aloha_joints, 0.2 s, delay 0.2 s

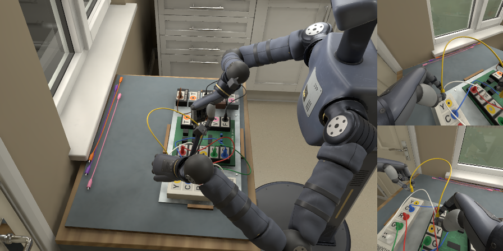R joints 60 17 -62 122 34 -89 95, 459 86 136, 0 54 -84, 100 -1 0, 0, tips 16 38 125, 15 60 127, 6 45 63, -10 43 56, -22 42 50. L joints 36 48 -14 107 74 -79 31, 542 239 138, -8 -50 -86, -99 16 0, 0, tips 14 -36 125, 16 -57 126, 6 -45 63, -10 -43 56, -22 -42 51. Torso joints 631. Base. Camera 445 889 977, 5 -70 -71, -100 -8 1
[0.621, 0.844, -0.239, 1.875, 1.289, -1.384, 0.544, 0.00, 0.014, -0.036, 0.125, 0.016, -0.057, 0.126, 0.006, -0.045, 0.063, -0.010, -0.043, 0.056, -0.022, -0.042, 0.051, 1.046, 0.300, -1.090, 2.134, 0.589, -1.559, 1.661, 0.00, 0.016, 0.038, 0.125, 0.015, 0.060, 0.127, 0.006, 0.045, 0.063, -0.010, 0.043, 0.056, -0.022, 0.042, 0.050, 0.631, 0.000, 0.000, 0.000]

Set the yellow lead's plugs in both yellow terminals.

[0.503, 0.838, -0.243, 1.925, 1.240, -1.304, 0.536, 0.00, 0.017, -0.049, 0.120, 0.018, -0.045, 0.122, 0.006, -0.045, 0.062, -0.010, -0.043, 0.056, -0.022, -0.042, 0.051, 0.969, 0.285, -1.165, 2.123, 0.475, -1.513, 1.682, 0.00, 0.017, 0.051, 0.120, 0.017, 0.047, 0.123, 0.006, 0.045, 0.063, -0.010, 0.043, 0.056, -0.022, 0.042, 0.050, 0.631, 0.000, 0.000, 0.000]
